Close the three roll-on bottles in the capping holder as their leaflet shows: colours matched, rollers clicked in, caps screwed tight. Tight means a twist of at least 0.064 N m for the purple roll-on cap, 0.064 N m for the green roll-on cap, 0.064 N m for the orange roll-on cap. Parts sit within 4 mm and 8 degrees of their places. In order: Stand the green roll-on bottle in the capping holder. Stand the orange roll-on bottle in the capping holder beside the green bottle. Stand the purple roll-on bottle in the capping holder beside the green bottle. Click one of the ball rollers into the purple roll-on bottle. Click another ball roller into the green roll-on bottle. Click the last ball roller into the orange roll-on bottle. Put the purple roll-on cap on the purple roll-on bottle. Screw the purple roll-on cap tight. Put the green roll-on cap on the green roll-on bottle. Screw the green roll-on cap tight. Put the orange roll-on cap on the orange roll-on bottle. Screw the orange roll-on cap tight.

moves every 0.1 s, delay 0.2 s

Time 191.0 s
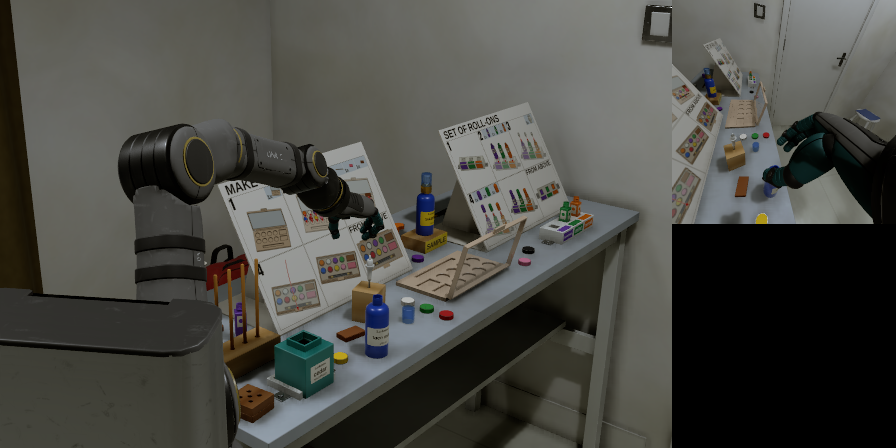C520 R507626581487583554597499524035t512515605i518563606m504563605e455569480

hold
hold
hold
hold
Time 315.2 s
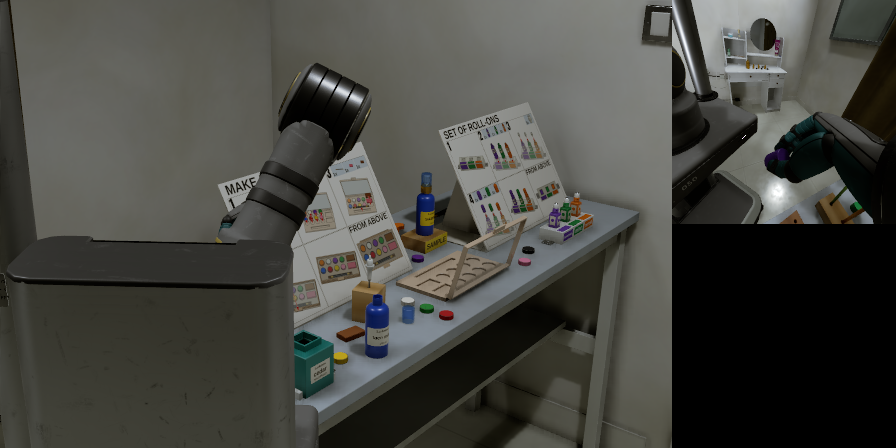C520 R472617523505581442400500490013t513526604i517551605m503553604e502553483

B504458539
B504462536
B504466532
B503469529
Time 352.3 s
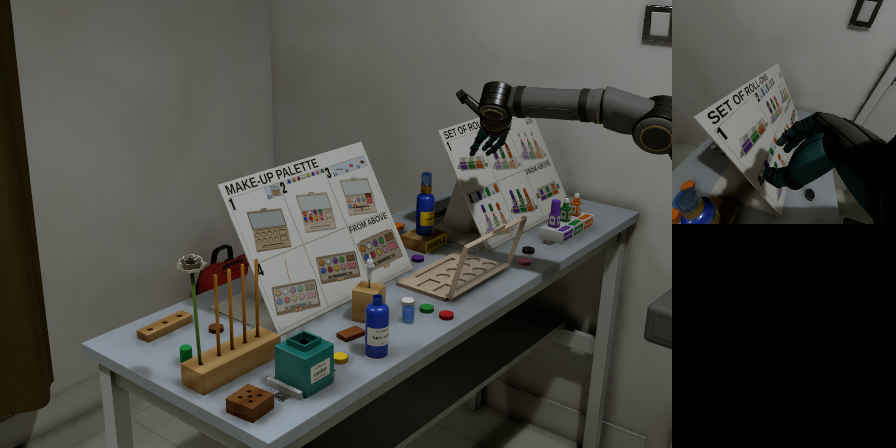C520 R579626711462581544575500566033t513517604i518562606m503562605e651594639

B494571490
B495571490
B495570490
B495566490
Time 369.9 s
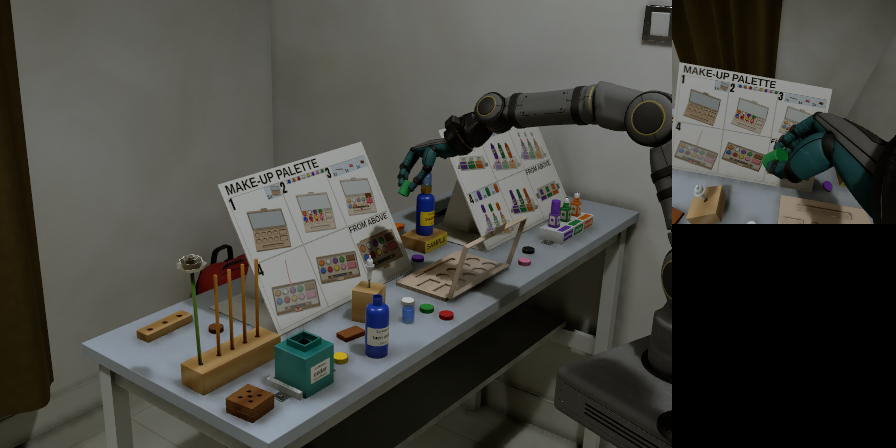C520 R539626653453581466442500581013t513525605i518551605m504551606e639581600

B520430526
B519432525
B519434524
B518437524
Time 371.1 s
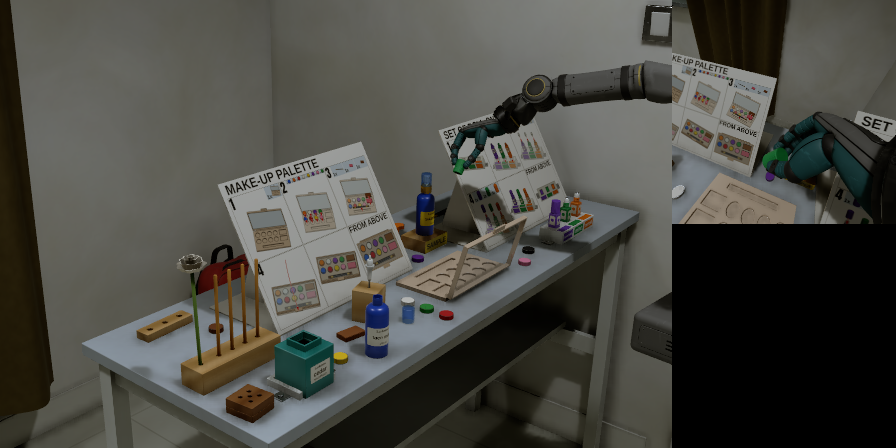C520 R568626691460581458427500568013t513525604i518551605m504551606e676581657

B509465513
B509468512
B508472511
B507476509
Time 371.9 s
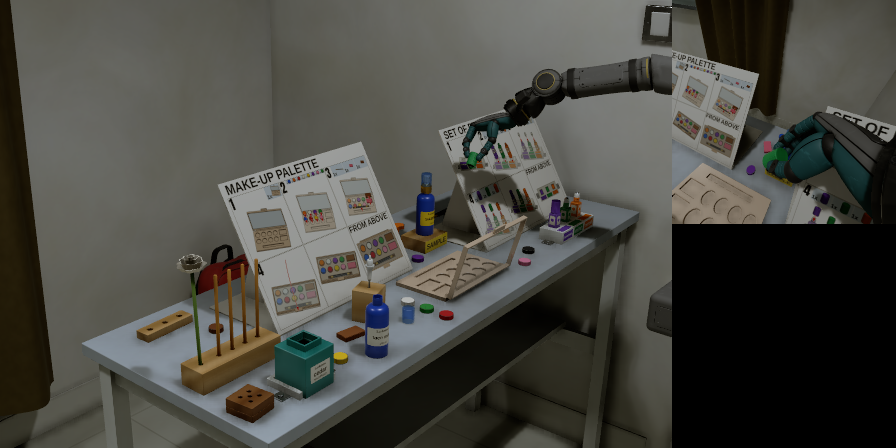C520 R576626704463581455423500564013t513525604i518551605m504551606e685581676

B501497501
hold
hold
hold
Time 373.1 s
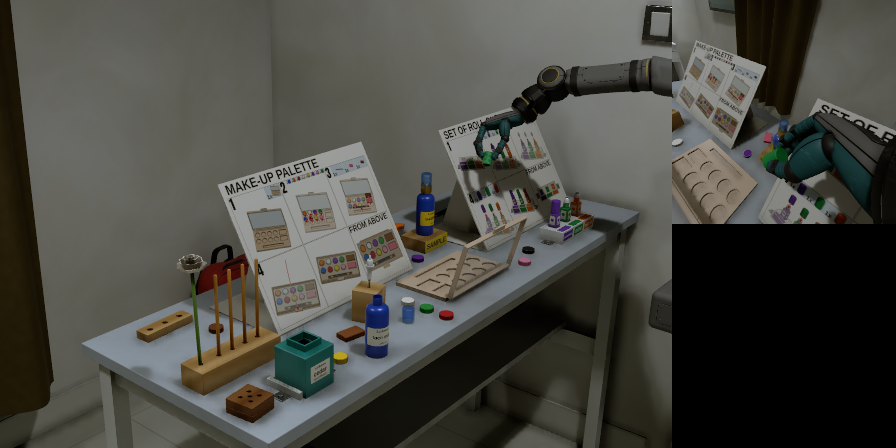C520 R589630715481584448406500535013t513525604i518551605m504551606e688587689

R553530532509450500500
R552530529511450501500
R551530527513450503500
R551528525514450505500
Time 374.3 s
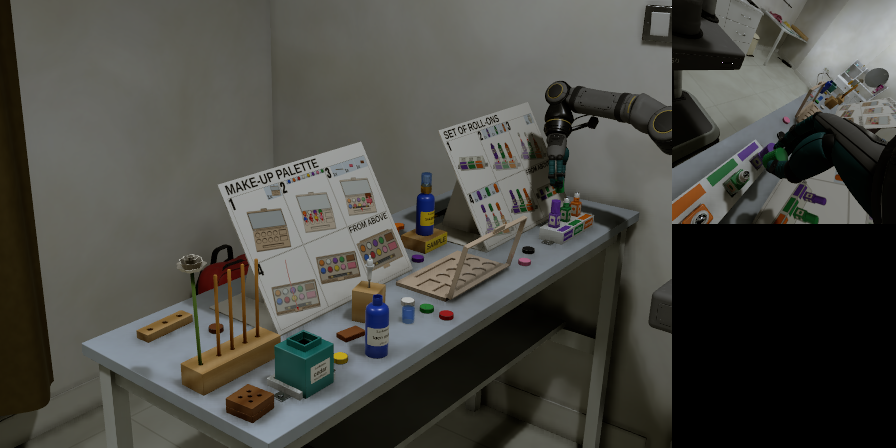C520 R636654741510599494458499409013t513525604i518551605m504551606e684613706

R507504502502488505500
hold
hold
hold
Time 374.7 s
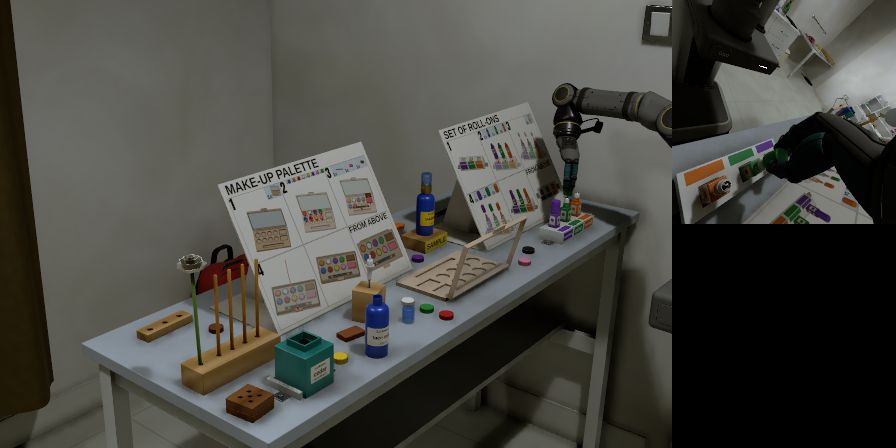C520 R641656744500600500480500402013t513525604i518551605m504551606e688611707

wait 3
R500502501499500500500
R499506501498500500500
R499511501
R499514501498500500500
R500515501
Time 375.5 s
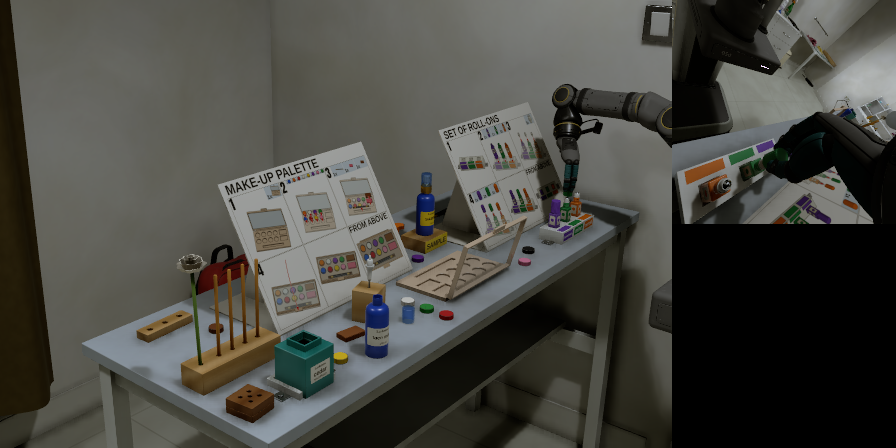C520 R641657744500600499481499402013t513525604i518551605m504551606e688612707

R500514500
R500510500
hold
hold
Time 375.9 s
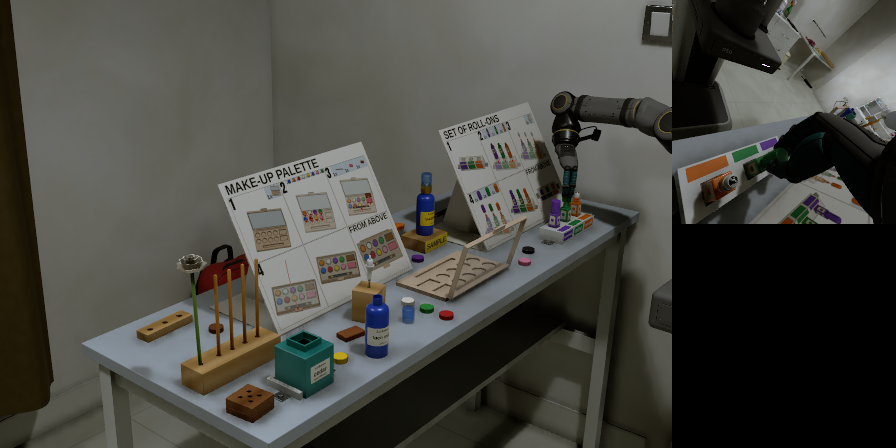C520 R641661744500600497481497402013t513525605i518551605m504550605e688613708

hold
hold
R500500500500508500500
R500501500500518500500
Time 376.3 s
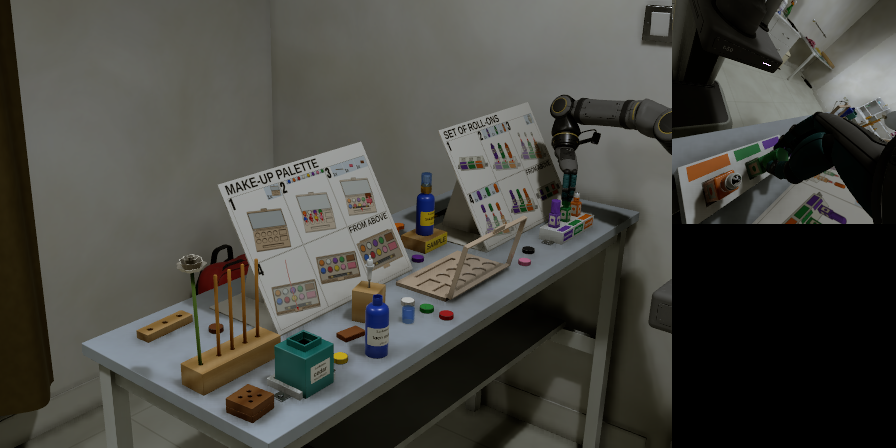C520 R641662744500600497481497402013t513525604i518551605m504550605e688614708

R500501500500532500500
R500500500500544500500
R500500500500557500500
R500500499500568500500
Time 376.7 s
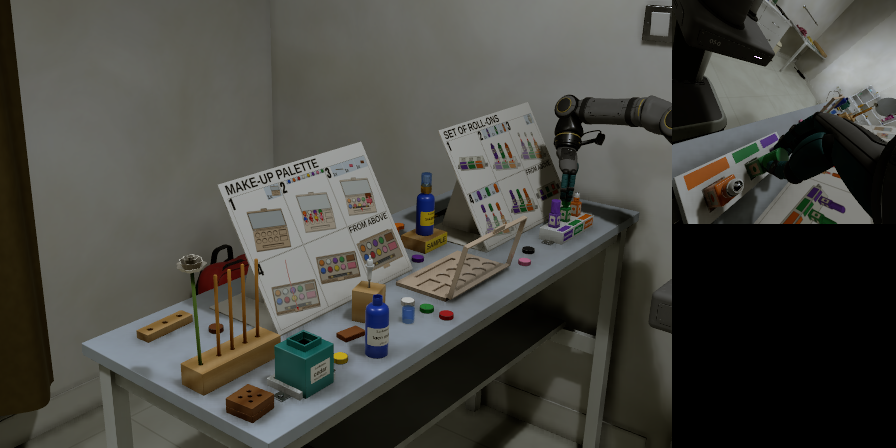C520 R640662744499600498461498408013t513525604i518551605m504550605e696607707

R500501499500574500500
R500501499500578501500
R501501500500578501500
R501501500500578501500
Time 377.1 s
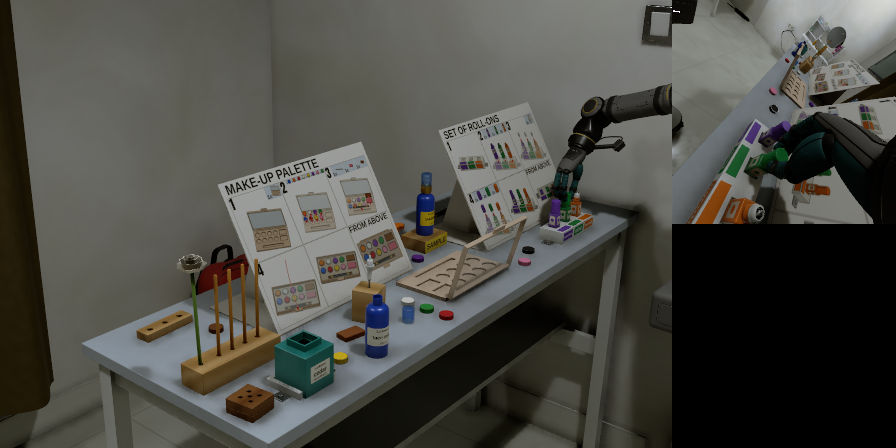C520 R640662744499600499411499455013t513525604i518551605m504550605e708590697

R502502500500571500500
R501502500500564500500
R501502501500557500500
R500501501501550501500
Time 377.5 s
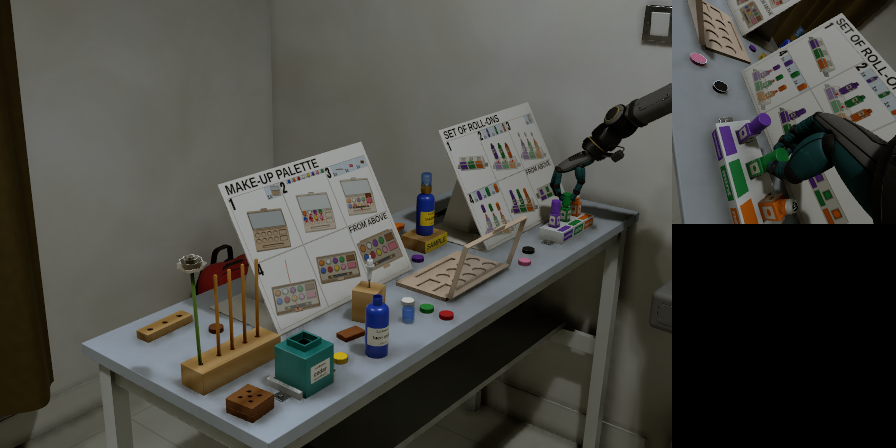C520 R640663743499600500406499535013t513525604i518551605m504550605e706578680

R500501500501544501500
R499501500501540501500e471496474
R499501500500538500500
R499501501500542500500
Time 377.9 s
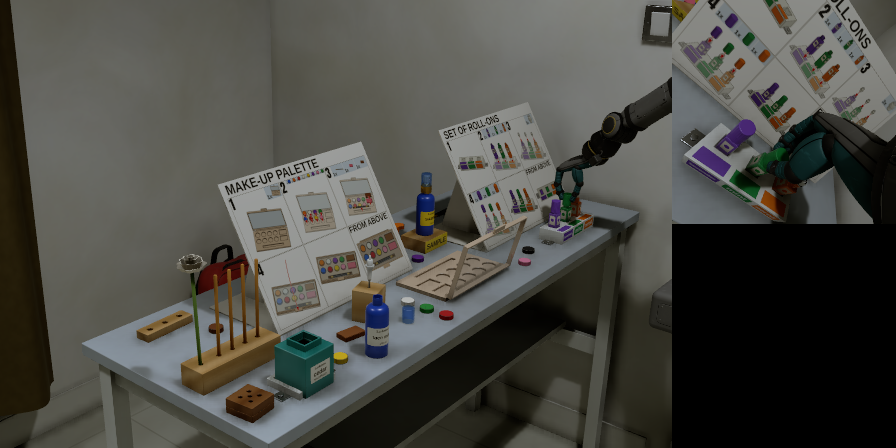C520 R640663744499600501434499575013t513525604i518551605m504550605e698575671

R499501501501548499500
R499501502501555499500
R500501502502563499500
R500501503502570499500
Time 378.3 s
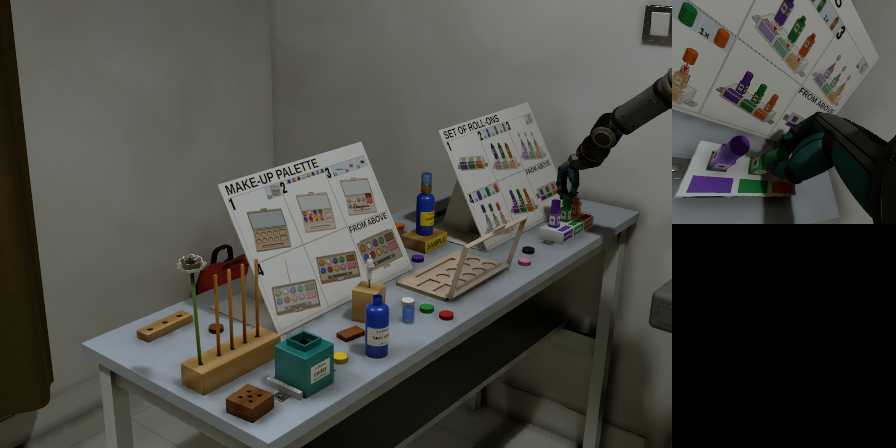C520 R640663743499600500480500598013t513525604i518551605m504551605e686575664

R500501502502575499500
R499501501501576498500
R499501500500570499500
R499501499500562499500
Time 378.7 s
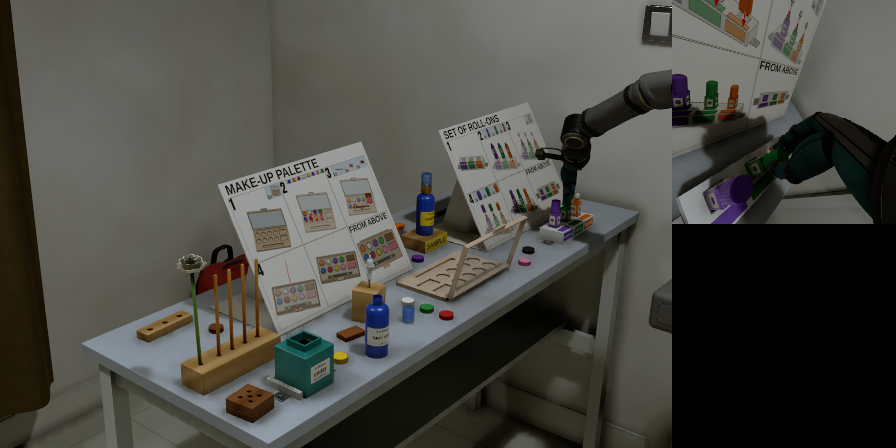C520 R640663744500600502552498585013t513525604i518551605m504551605e671584665

R500501499500549499500
R500501499500537499500t504519493
R500501499499522499500
R500501500499511500500
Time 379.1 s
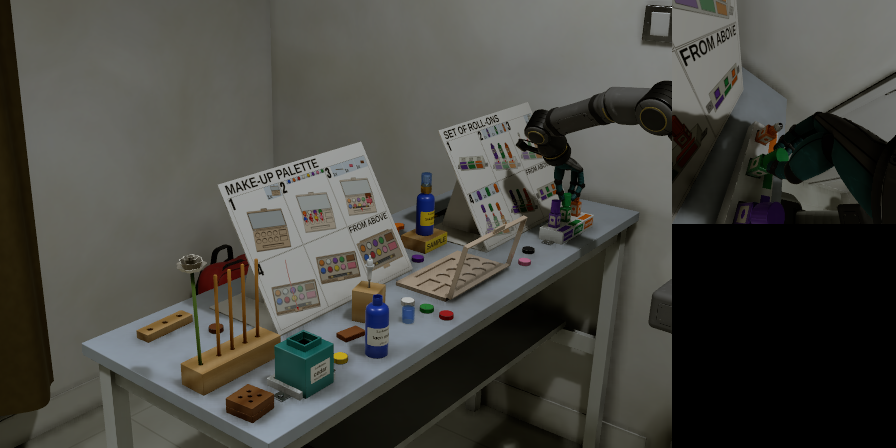C520 R640663744502600502591498540013t513525604i518551605m504551605e662594671

hold
R499501500
hold
Rt502518494i499488495m500494497
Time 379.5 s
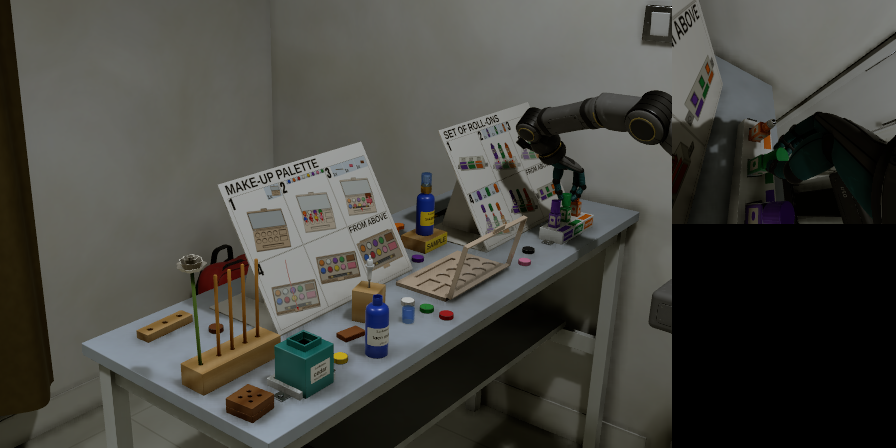C520 R640663744502600501598498522013t514525604i518551605m504550605e660598674

Rt501509498i500494498m500497499
Rt500499500i500499500m501500500
R500500499500500501500i500501500m500501500
R500500499499500502500t500499500i500502500m500502500
R500500499499495502500t500498500i500502500m500502500
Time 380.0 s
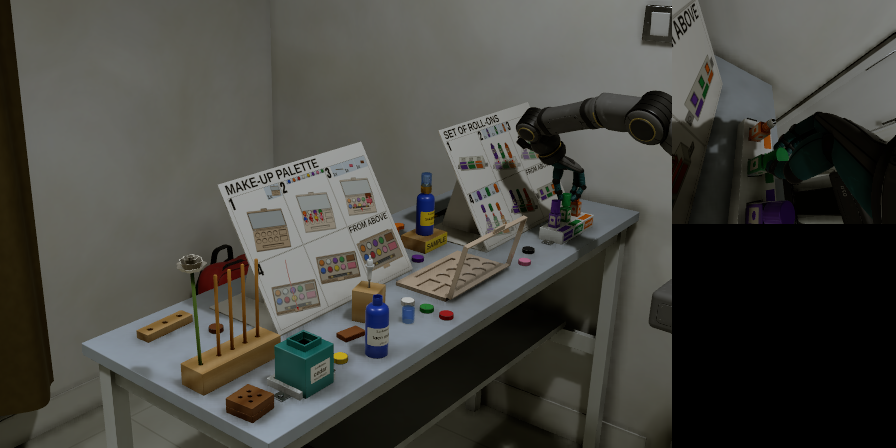C520 R640663744502600501598498522015t514524605i518552606m504551605e660598674

R500500500499487501500t500497500i500503500m500504500
R500499500500474501500t500494500i500507500m500508500
R500499500500461500500t499496500i500506500m500506500
R501499500500448500500t499498500m500504500
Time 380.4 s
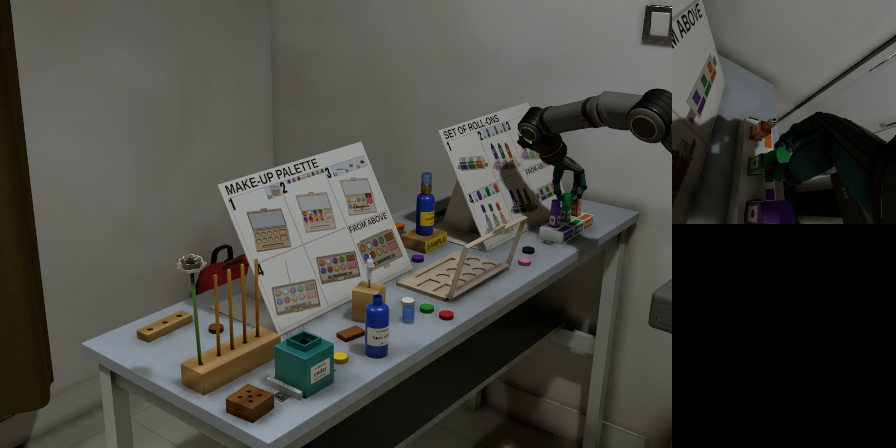C520 R640663744500600500596500529021t514521604i518555605m504555605e662595672

R501500500500437500500t499500500
R500500500500429500500
R500500499500424500500
R500500499500427500500
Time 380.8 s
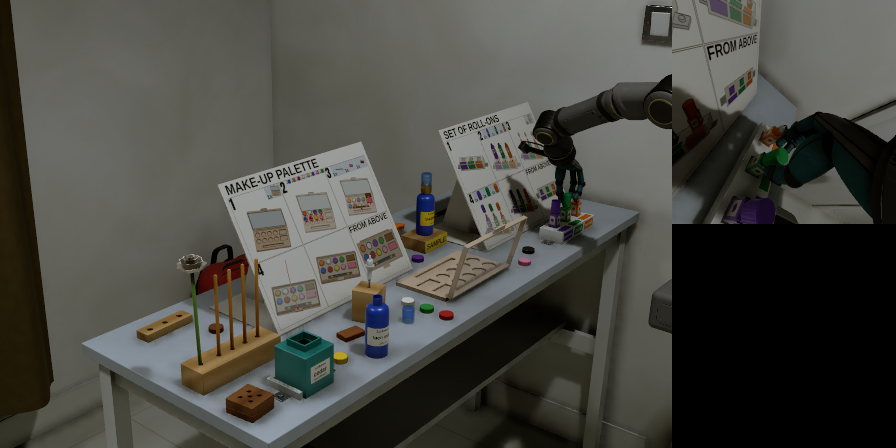C520 R640663744500600500566500576029t513518604i518560606m504560605e671584665

R500500499500433501500
R500500499500439501500
R500499500500446501500
R501498502501452501500
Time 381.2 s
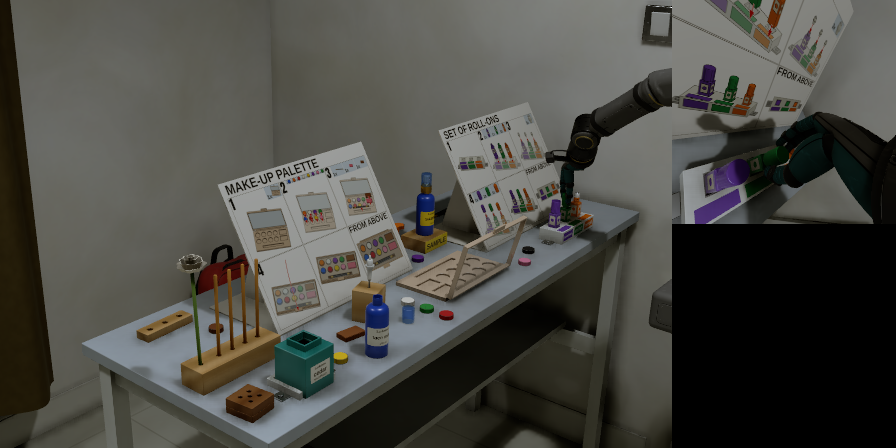C520 R640663744500600499493501600029t513518604i518560606m504560605e686576664

R501497503501456501500
R501498503500457501500
R500498503500453501500
R499497502499447502500
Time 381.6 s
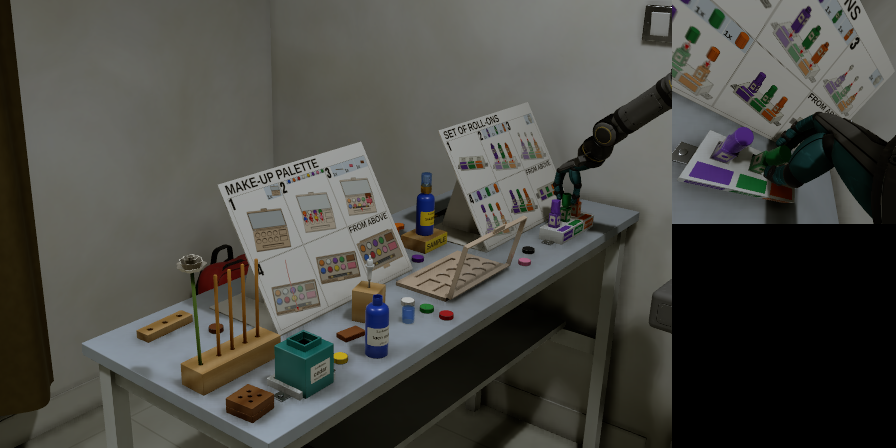C520 R640664743501600500447501585029t513518604i518560606m504560605e694574669

R498496502499440502500
R498496502499432503500
R498496502499427503500
R500497503498424503500
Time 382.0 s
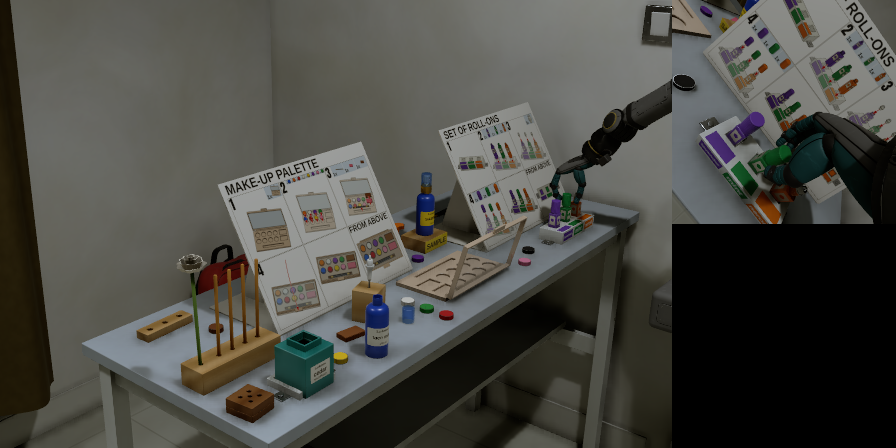C520 R640664743503600500411502545029t513518604i518560606m504560605e704577679

R501498502498423502500
R502500502498422501500
R502501501499426500500
R502501501499433499500
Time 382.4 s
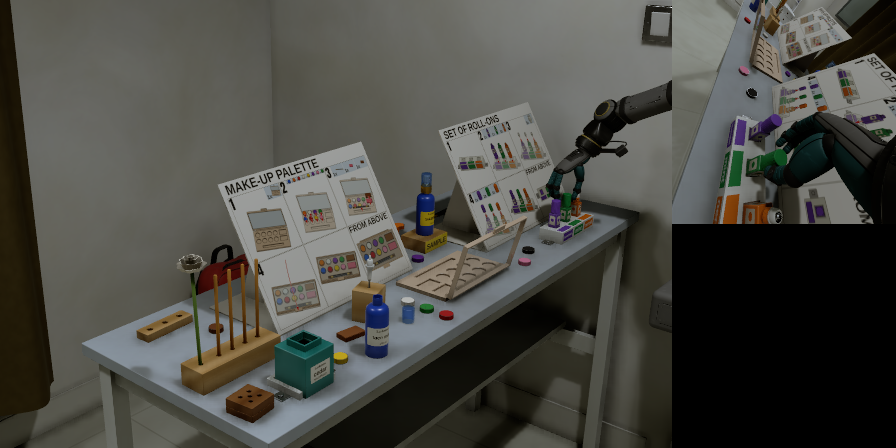C520 R640663744500600501406501466029t513518604i518560606m504560605e708590697

R502501500499445499500
R502500500499456499500
R502500500498470499500t500505500i500494500m500495500
R501500500499483499500
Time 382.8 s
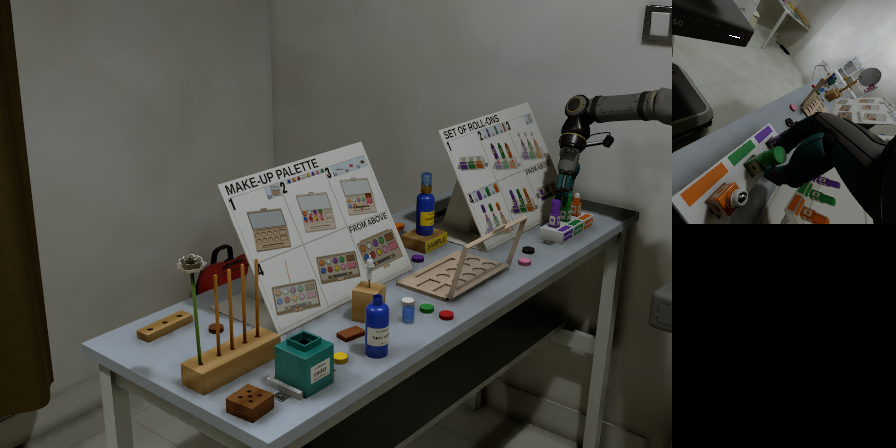C520 R640663744499600501462501408029t513519604i518560606m504560605e693609708

R501500500t500505500i499494500m500495500
Rt500504500i499494500m500495500
Rt500504500i500494500m500495500
Rt500499500i500499500m500495500
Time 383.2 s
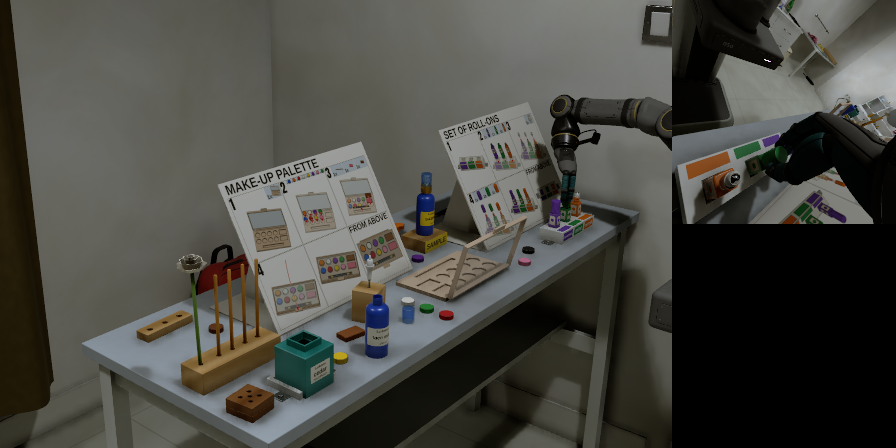C520 R640663744500600500481500402020t513523605i518555606m504555605e689613708

Rm500494500
Ri500500499m500494500
Rt500506499i500494499m500499499
Rt501513497i500491498m500499498
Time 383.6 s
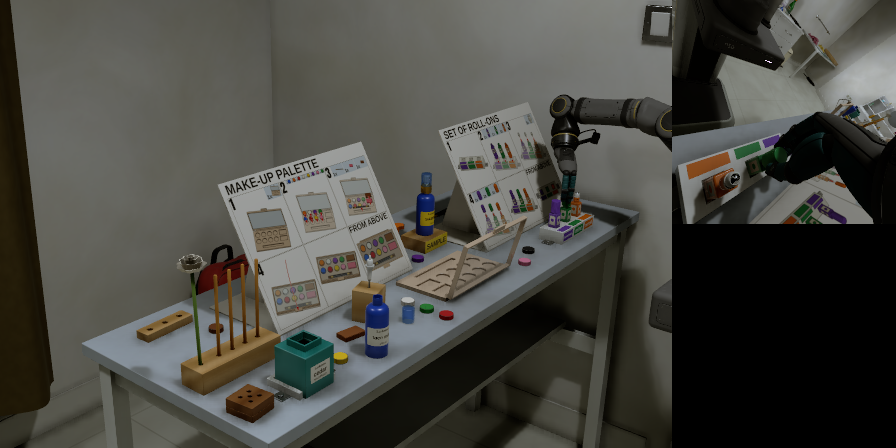C520 R640663744500600500481500402017t513522605i518553606m504549606e689613708

Rt501518495i499489497m500498498
Rt502516495m500497498
R500500500500504500500t502515496i499489496m500496498
R500500500500512500500
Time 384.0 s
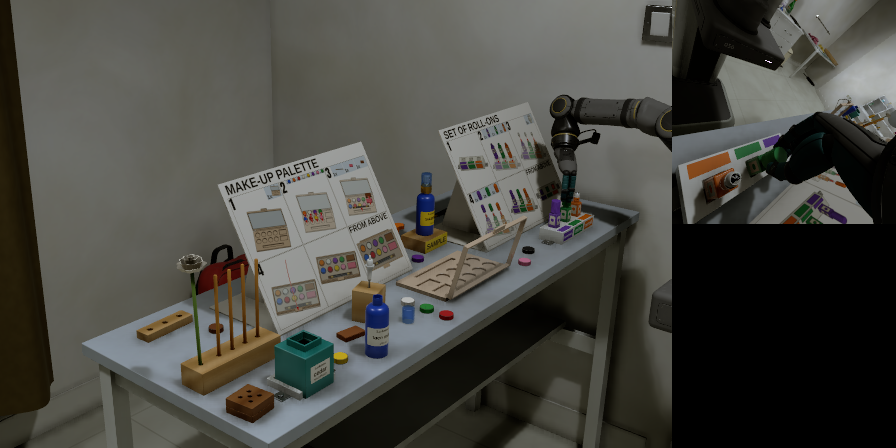C520 R640663744500600500481500402013t512524604i518552606m504549605e689613708

R500500500500524500500
R500499500500537500500
R500500500500551500500i499488496
R500499500500563500500t504517494i499487495m500495498
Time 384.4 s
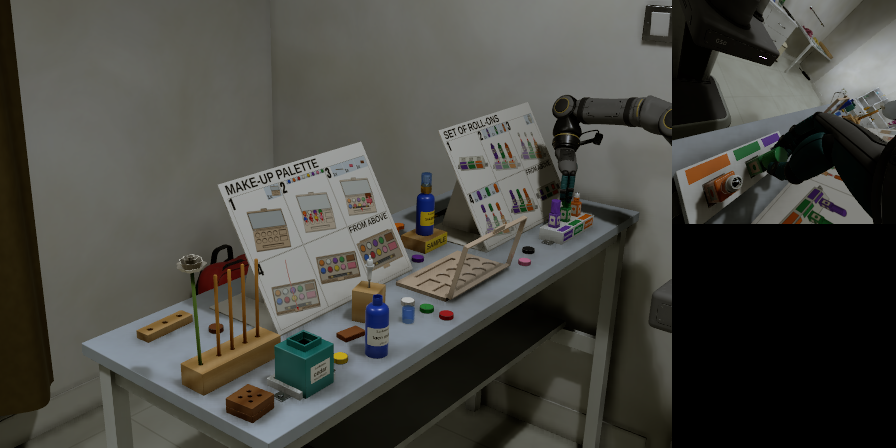C520 R640663744500600500467500406013t511524604i518551606m503549605e694608708

R501500500500572501500t504519494i499486495
R501500500500576501500t504520493i499485494
R502500500500578501500
R502500500500578500500
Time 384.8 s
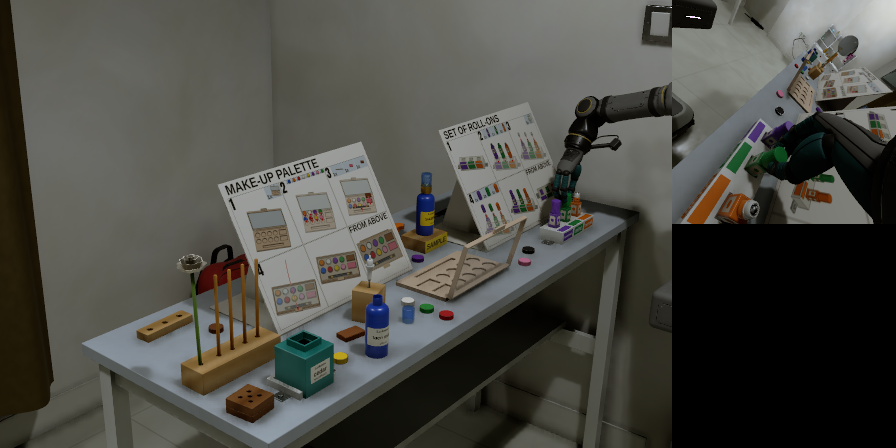C520 R640663744501600500422501438013t512525604i518551606m503548605e704597702

R502501501500576500500
R502501501500571500500
R502501500501565500500
R501500500501557501500
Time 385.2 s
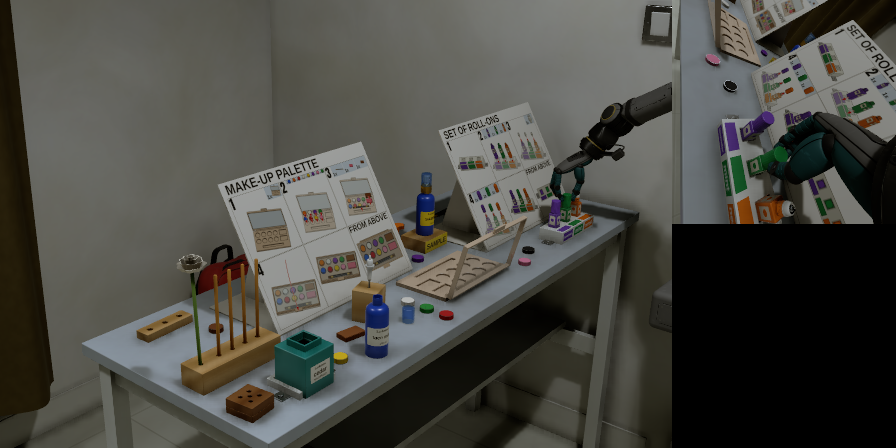C520 R640663744501600499401501517012t512525604i517551606m503548605e708581686

R500500500501549501500
R499500500501544501500
R499500500501543500500
R499500500501547500500
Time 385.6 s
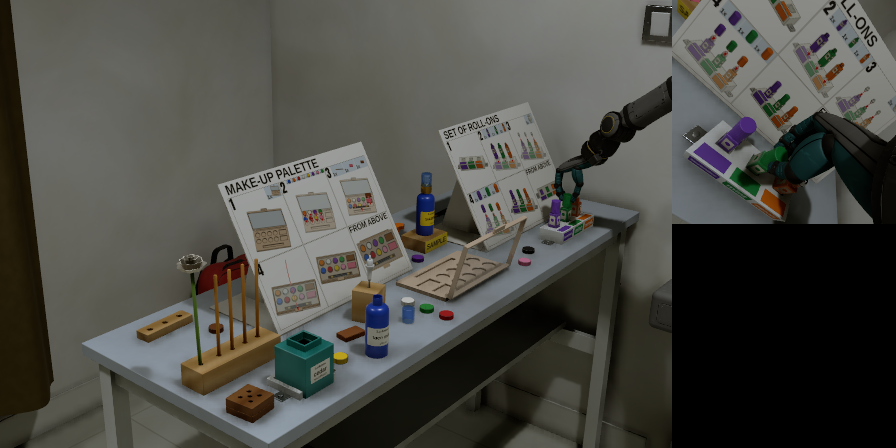C520 R640663744501600499433501574012t512525604i517552606m503548605e698575673

R500500500501552500500
R500500501501559499500
R500500502502566499500
R500500502502572498500e450527501
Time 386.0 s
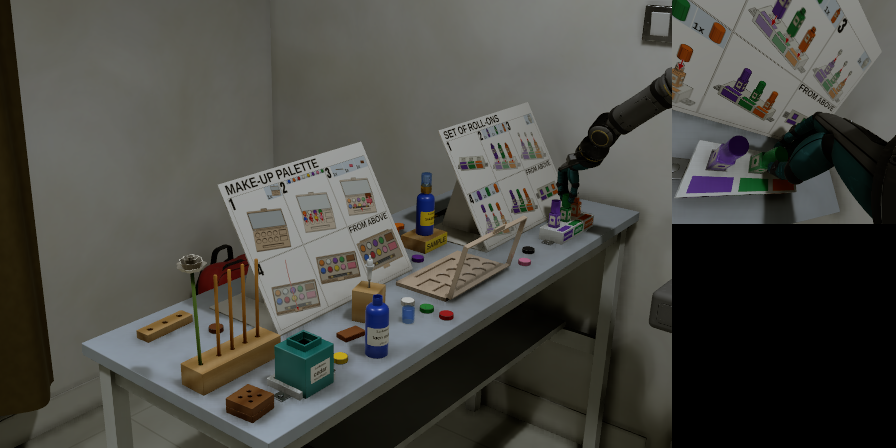C520 R640663744499600498476502597012t512525604i517552606m503548605e688575665

R499499501502576498500
R499500499501575498500
R499500499500569499500
R499500498500558499500
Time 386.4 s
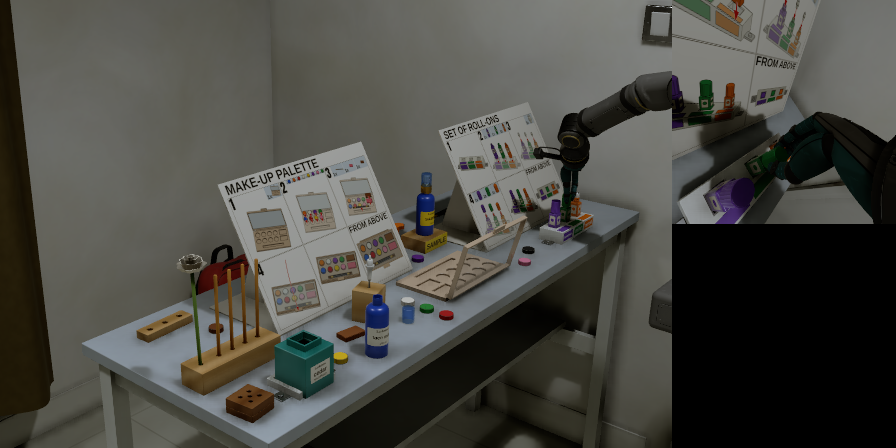C520 R641663744499600500548501588012t512525604i517552606m503548605e673582664

R499500499500545499500
R499500499499532499500
Rt504517495i499486495m501497499
Rt504515495i499487495
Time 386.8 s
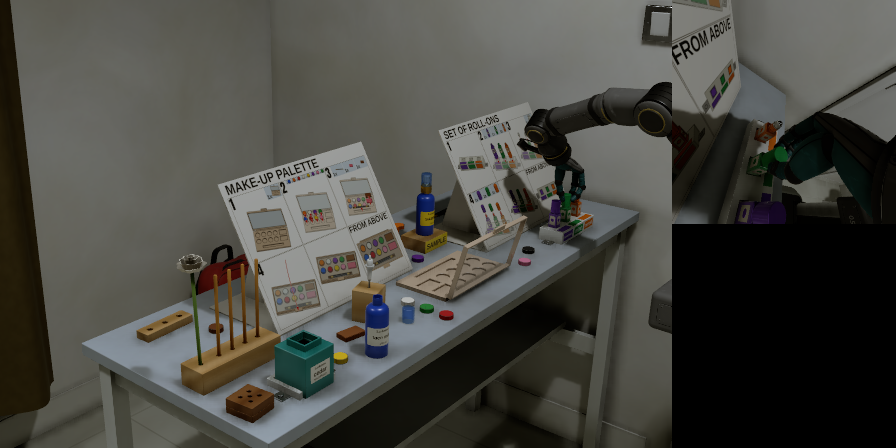C520 R640663744500600501595500533012t512525604i517552606m503548605e661596672

R500500500500503500500t504514496i500488496m501498499
hold
hold
hold
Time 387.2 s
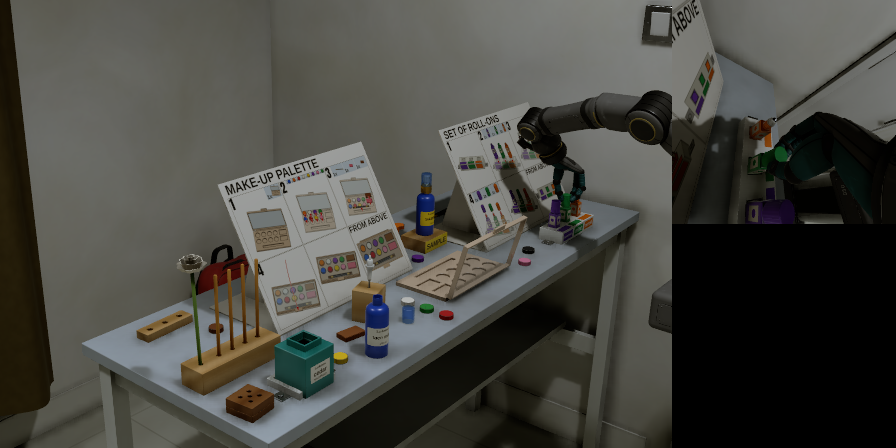C520 R640663744500600500598500522013t513525604i518552606m504549605e660598674

Rt502511497i499490497
Rt501504499i499496499m500499500
Rt500499500i500501500m500501500
Rt500499500i500501500
Rt500499500i500502500m500502500
Rt500498500i500502500m500503500
Rt500495500i500506500m500507500
Rt500494500i500507499m500509500
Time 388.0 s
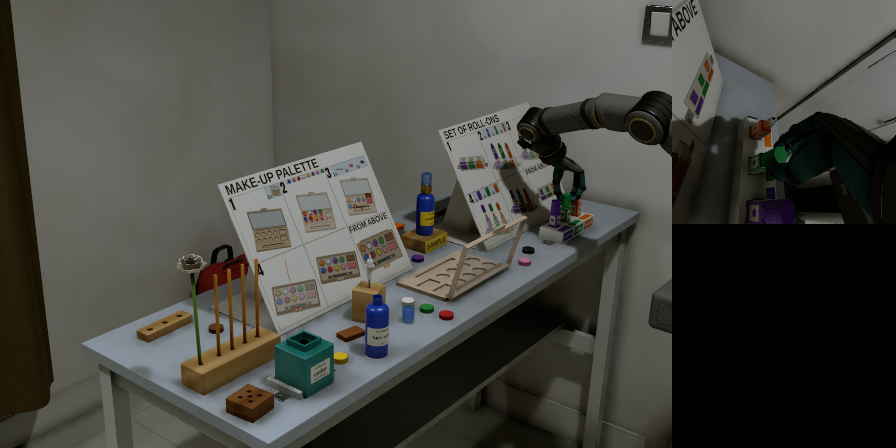C520 R640663744500600500598500521017t513523605i518554606m504550605e660598674

Rt500497500i499505499
Ri499502499
Rt500501500
hold
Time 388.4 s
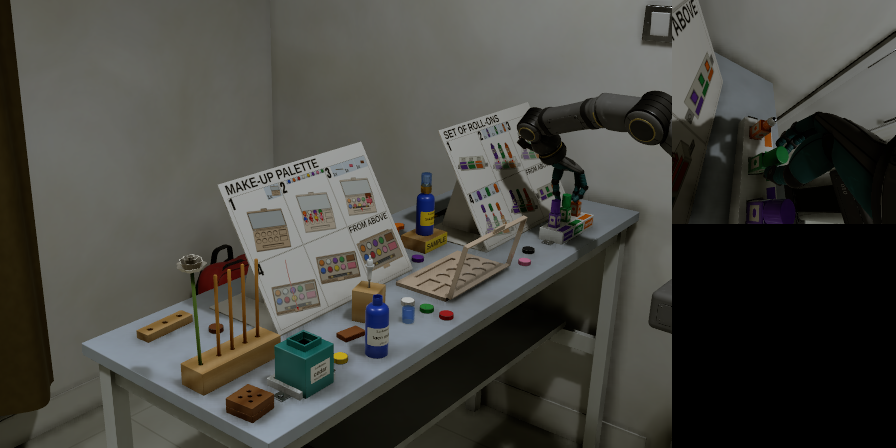C520 R640663744500600500598500521030t512518605i518560605m504560605e660598674

R501500500500499500500
R501500500500492500500
R500500500500483500500i500499500
R500499500500470500500
R500499500500458500500
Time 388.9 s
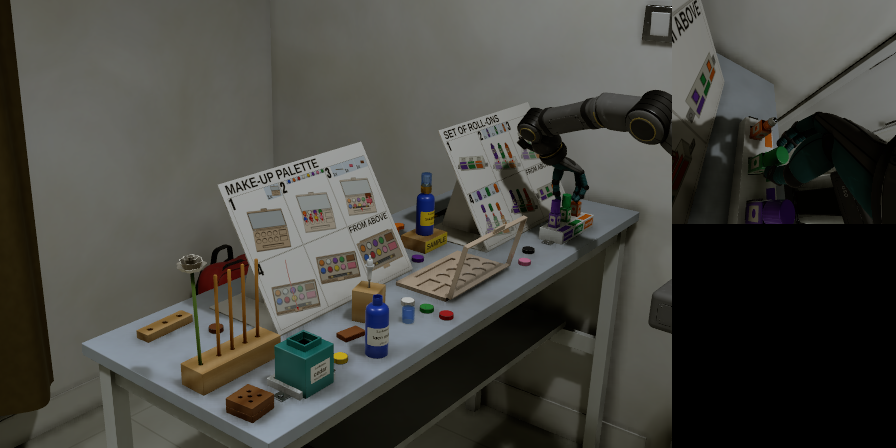C520 R640663744500600500596500528029t513519605i518560605m504560605e661597673

R501499501500444500500
R501500500500434500500
R501500500500427500500
R500500499500424500500
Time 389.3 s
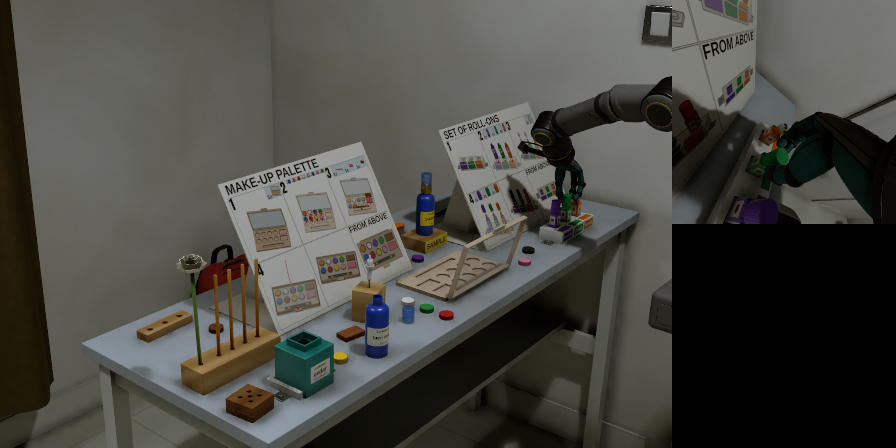C520 R640663744500600500568500573029t513519605i517559605m504560605e668586665

R500500499500428500500
R500500499499434501500
R500500499500440501500
R501498501500448501500
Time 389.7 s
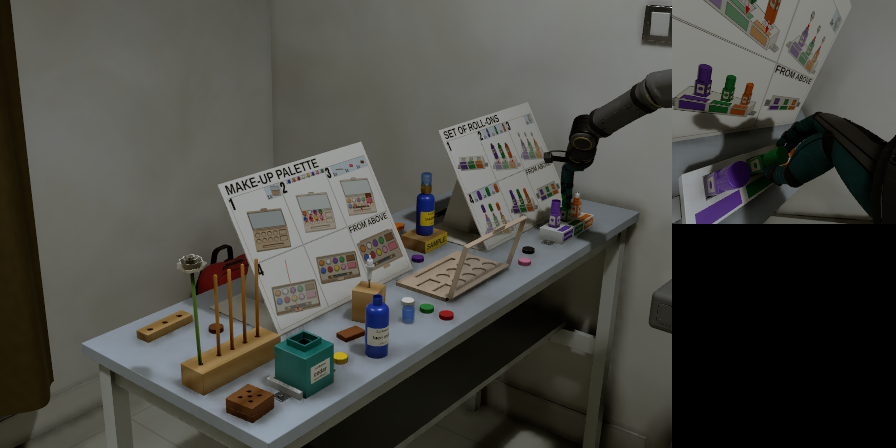C520 R640664744501600499496501600029t513519605i517559605m504560605e683577663

R501498502501454501500
R501497503501458501500
R501498503500456501500
R500498503500451501500
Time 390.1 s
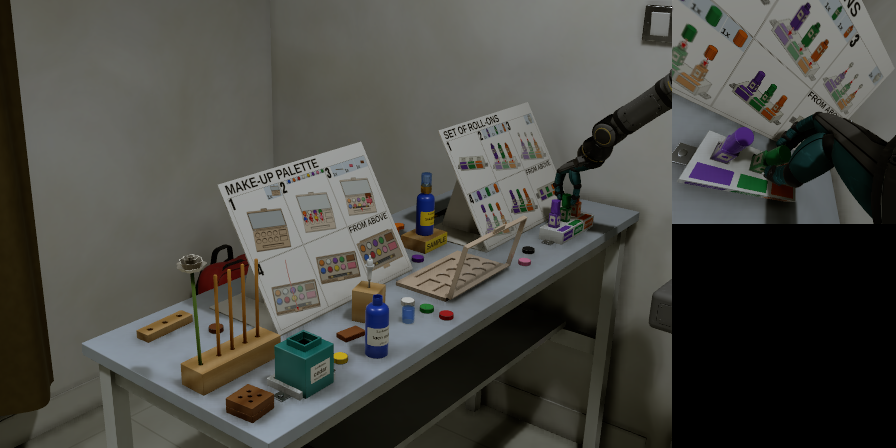C520 R640664743501600500444501583029t513519605i517559605m504560605e695575669

R499497503499445502500
R498497502499438503500
R498496502499431503500
R499497502499426503500
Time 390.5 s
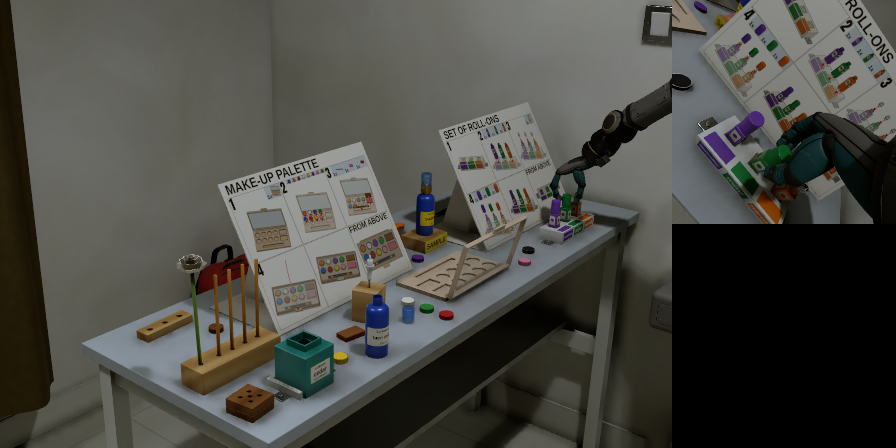C520 R640664744503600500408502540029t513519605i517559605m504560605e705578681

R500497502498423502500
R501499502498422501500
R501500501498423500500
R502501501499428500500
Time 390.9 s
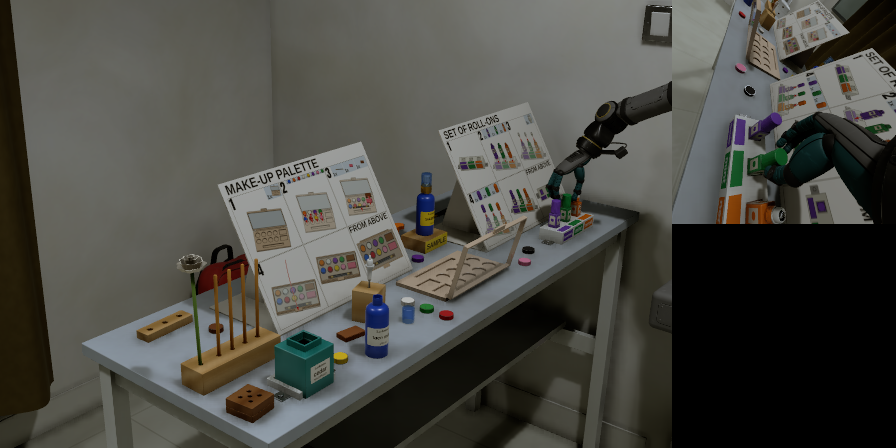C520 R640663744500600501405501470029t513519605i517559605m504560605e708587694

R502501500499436500500
R502500500499448499500
R502500500499460499500t500502500m500498500
R502500500499474499500t500506500i500496500m500495500
